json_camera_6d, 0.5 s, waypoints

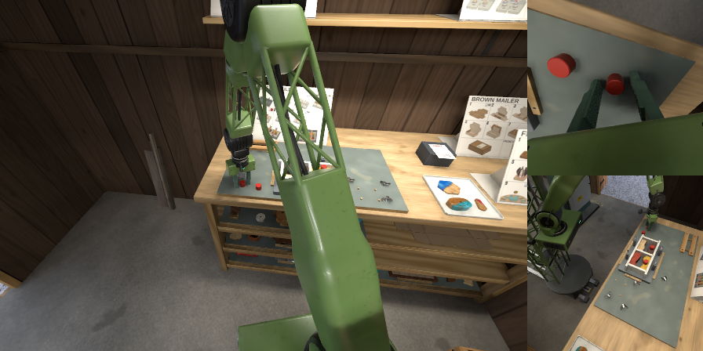R -93 41 955, 0 74 67, -92 26 -29, 46. Base. Camera 1534, 0 -74 -67
{"arm": {"position": [-0.093, 0.041, 0.955], "rotation": [0.386, 0.621, -0.682, -0.922, 0.259, -0.286], "gripper": 0.046}, "base": [0.000, 0.000, 0.000]}

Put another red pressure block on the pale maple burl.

{"arm": {"position": [-0.093, 0.041, 0.955], "rotation": [0.386, 0.622, -0.682, -0.922, 0.259, -0.286], "gripper": 0.000}, "base": [0.000, 0.000, 0.000]}
